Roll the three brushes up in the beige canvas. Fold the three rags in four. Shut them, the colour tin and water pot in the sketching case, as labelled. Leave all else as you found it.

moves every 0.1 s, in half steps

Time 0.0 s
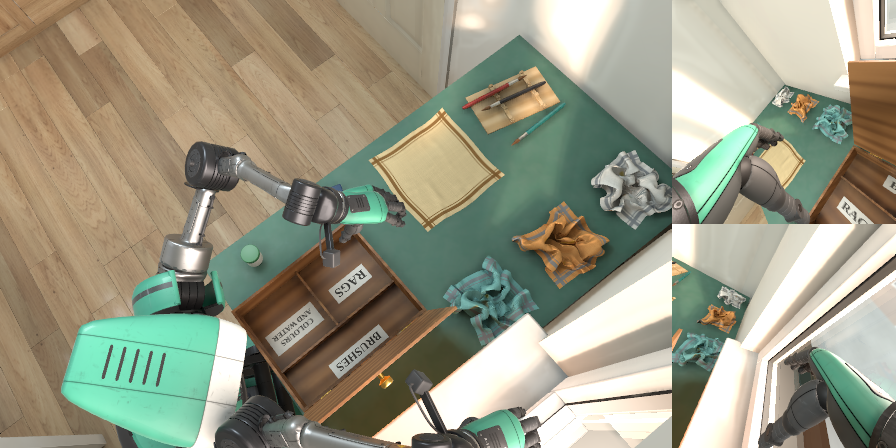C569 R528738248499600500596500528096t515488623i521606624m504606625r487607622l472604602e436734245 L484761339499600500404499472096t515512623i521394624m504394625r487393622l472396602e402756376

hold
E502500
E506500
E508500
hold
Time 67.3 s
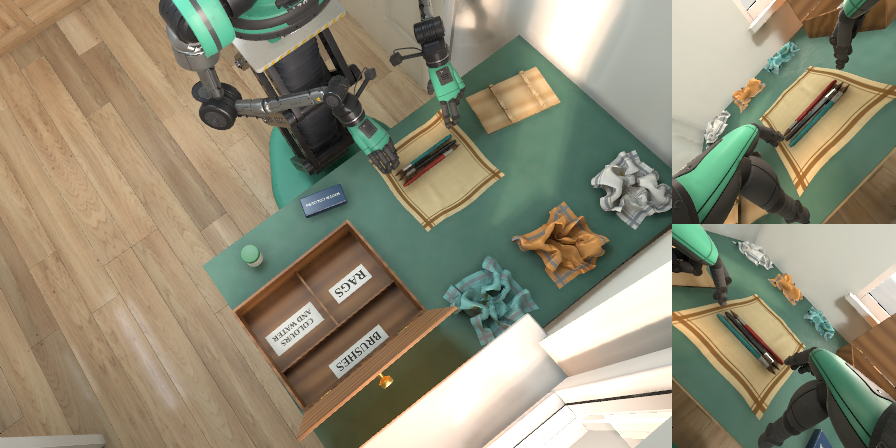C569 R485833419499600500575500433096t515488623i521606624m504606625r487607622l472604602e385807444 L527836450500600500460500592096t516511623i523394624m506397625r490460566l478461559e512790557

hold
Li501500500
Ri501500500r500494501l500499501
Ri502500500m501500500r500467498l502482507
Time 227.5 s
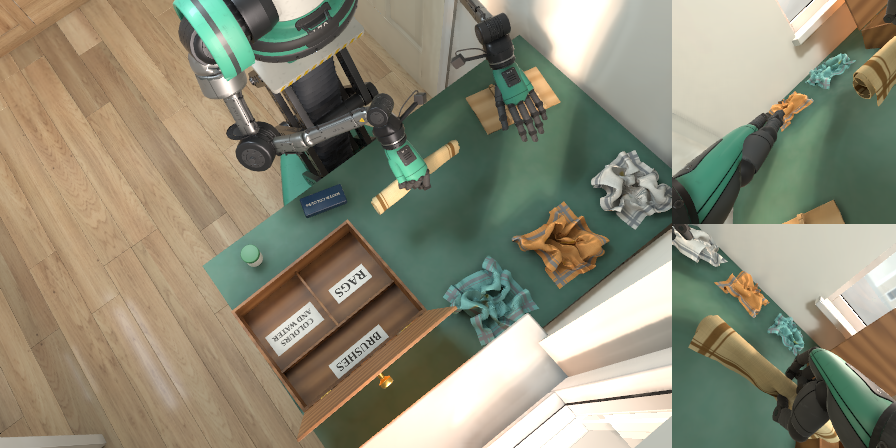C569 R505817387495600493561497421002t518535606i519559607m506545562r490543556l478541551e414800410 L565818430506599487457514589029t556396574i527357597m504346602r482355597l460377585e525792536

R478494443497500497500
R478496443497498497500
R478496443496498498500
R475496442496500498500
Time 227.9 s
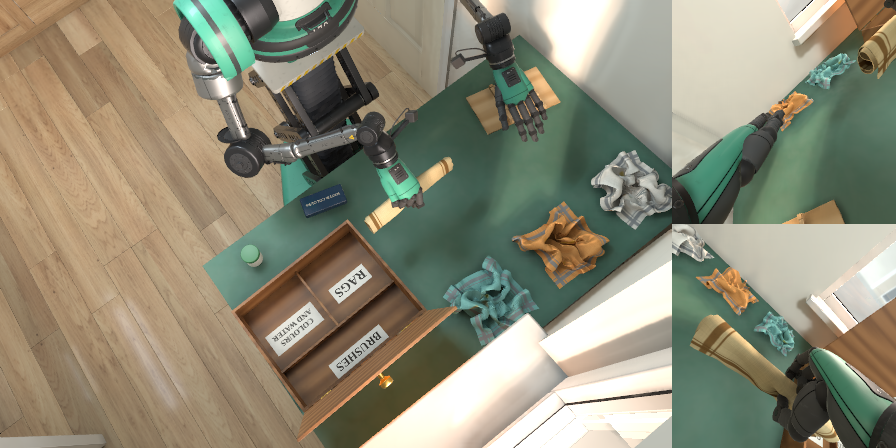C569 R501816375497599490562495421002t518535606i519559607m506545562r490543556l478541551e408798405 L565818430506599487457514589029t556396574i527357597m504346602r482355597l460377585e525792536

R475496442
R475498442497500497500
R478498443
R477498444496500498500
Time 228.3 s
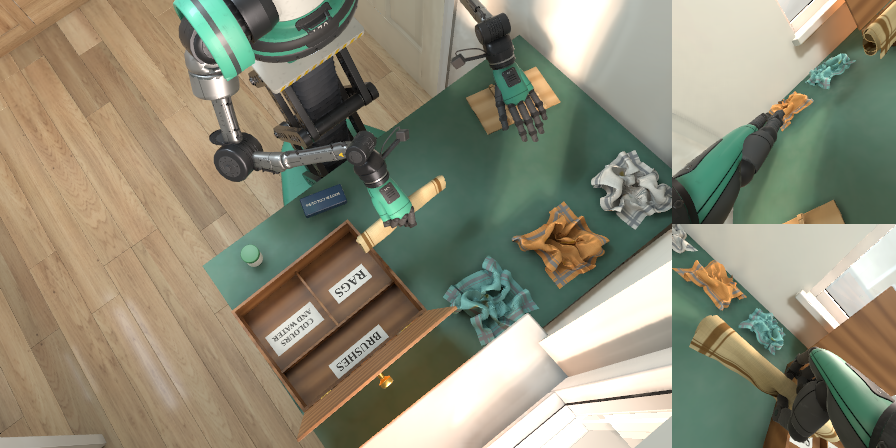C569 R497816365498599489561493421002t518535606i519559607m506545562r490543556l478541551e403797402 L565818430506599487457514589029t556396574i527357597m504346602r482355597l460377585e525792536

R477496444496500498500
R475498442496500498500
R475500442497498497500
R477498444496500495500
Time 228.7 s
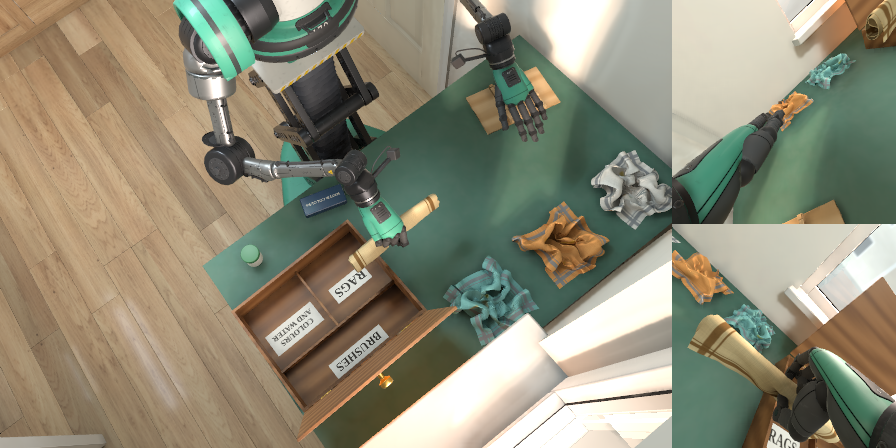C569 R492816353500599487562490422002t518535606i519559607m506545562r490543556l478541551e398795399 L565818430506599487457514589029t556396574i527357597m504346602r482355597l460377585e525792536

R475498445
R475500445496500498500
R475500442496498498500
R475502442
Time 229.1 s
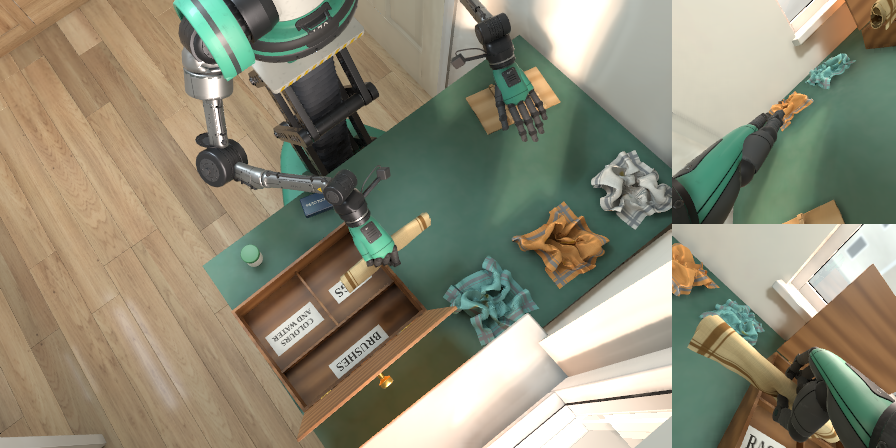C569 R486816340501599484562487423002t518535606i519559607m506545562r490543556l478541551e394792396 L565818430506599487457514589029t556396574i527357597m504346602r482355597l460377585e525792536

R475500442497500497500e482484484
R475502445495500497500
R475502445
R475504445497500497500
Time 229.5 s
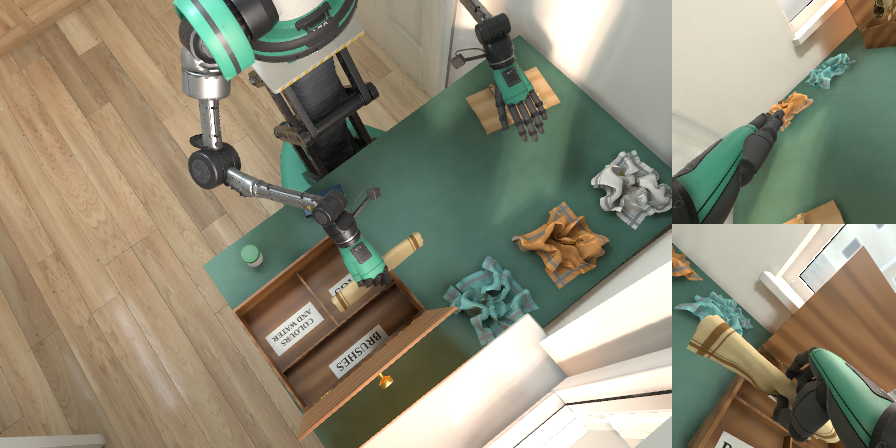C569 R482817330503598482562484423002t518535606i519559607m506545562r490543556l478541551e391790393 L565818430506599487457514589029t556396574i527357597m504346602r482355597l460377585e525792536

R475504442497500497500
R474506444496500498500
R475506445496500498500
R475508445497500497500
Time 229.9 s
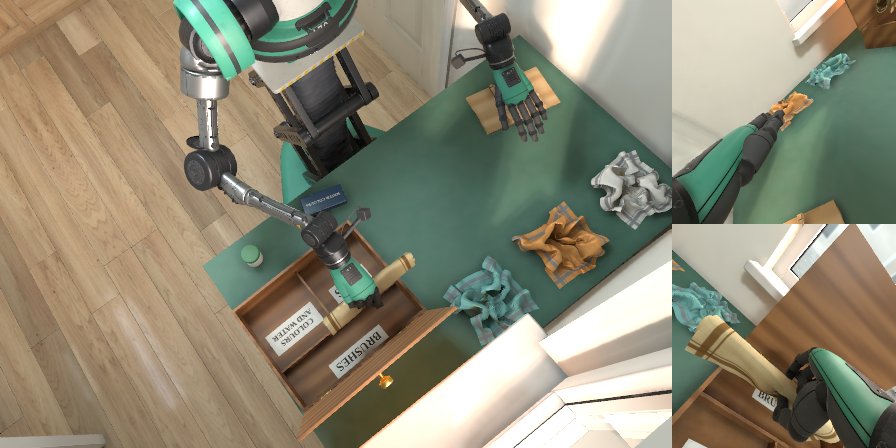C569 R476818317505598480561482423002t518535606i519559607m506545562r490543556l478541551e389787391 L565818430506599487457514589029t556396574i527357597m504346602r482355597l460377585e525792536

R475510445497500497500
R474512447496500498500
R474516447496498498500
R475520448496498498500
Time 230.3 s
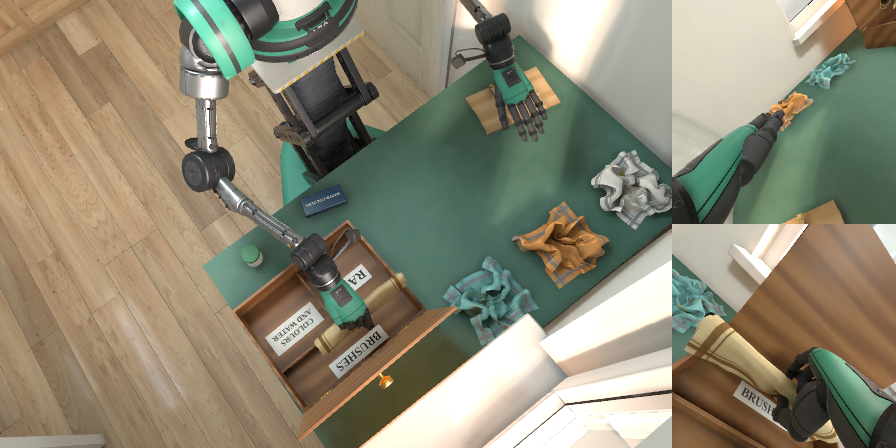C569 R471821305506597478562479424002t518535606i519559607m506545562r490543556l478541551e389785389 L565818430506599487457514589029t556396574i527357597m504346602r482355597l460377585e525792536

R476524450496500498500
R477532457497500497500
R480536464497500497500
R488524479
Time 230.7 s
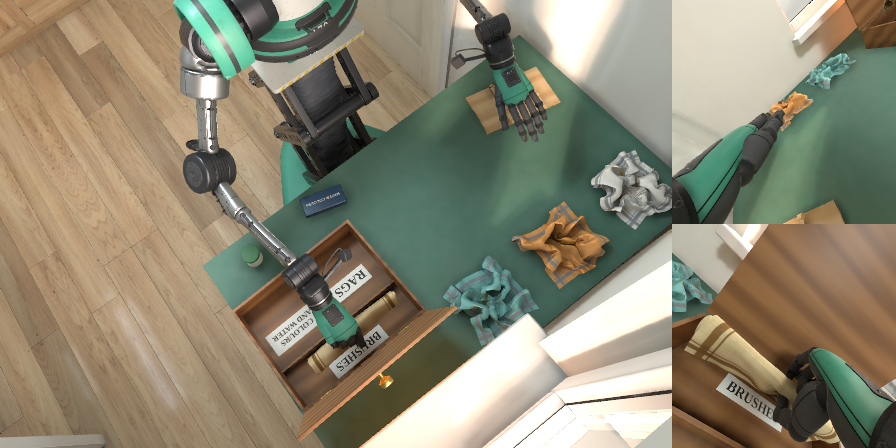C569 R467827297508597477562477425002t518535606i519559607m506545562r490543556l478541551e390784388 L565818430506599487457514589029t556396574i527357597m504346602r482355597l460377585e525792536

hold
R500500500
Ri500495498
hold
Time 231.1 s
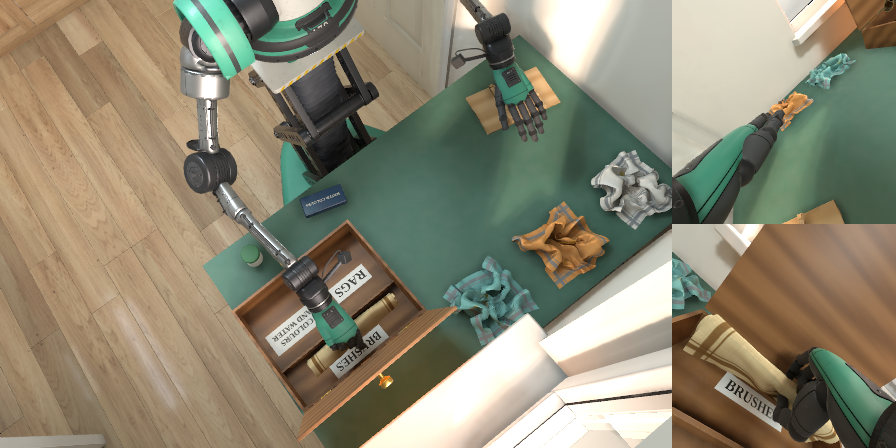C569 R466828296508597476561477425002t518535606i518559607m506545562r490543556l478541551e390784387 L565818430506599487457514589029t556396574i527357597m504346602r482355597l460377585e525792536

hold
Rt501507497
hold
hold
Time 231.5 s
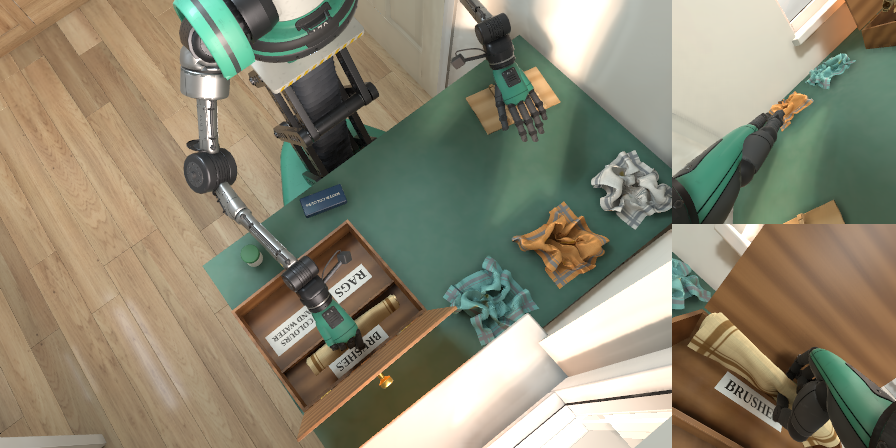C569 R466828296508597476561477425002t518535606i518559607m506545562r490543556l478541551e390784387 L565818430506599487457514589029t556396574i527357597m504346602r482355597l460377585e525792536

hold
hold
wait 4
R500514500
R499528498
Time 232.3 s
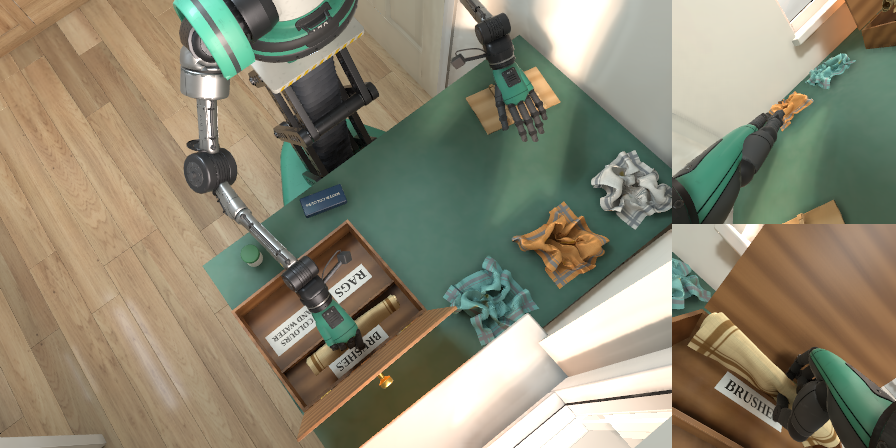C569 R466829296508597476561476425002t518535606i518559607m506545562r490543556l478541551e391784388 L565818430506599487457514589029t556396574i527357597m504346602r482355597l460377585e525792536

R499538498
R499538498
R500538500
R500536500
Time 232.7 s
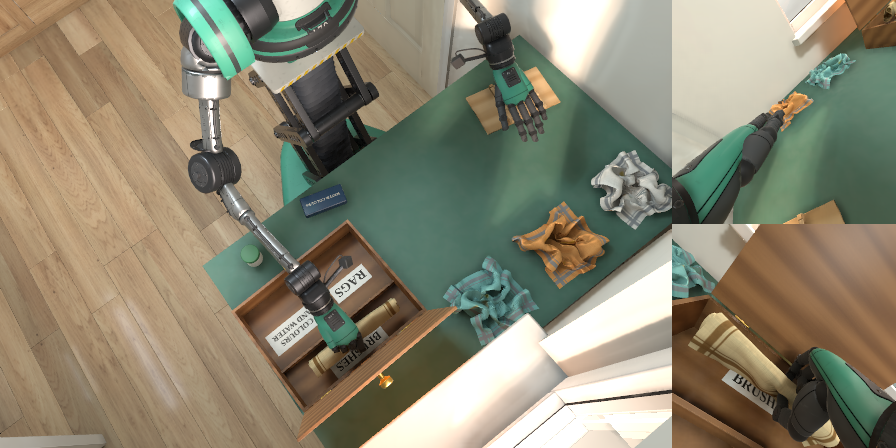C569 R466837296508597476561477425002t518535606i518559607m506545562r490543556l478541551e393785388 L565818430506599487457514589029t556396574i527357597m504346602r482355597l460377585e525792536

R499534498
R499534498
R500528500504500502500
R498520501508500504500
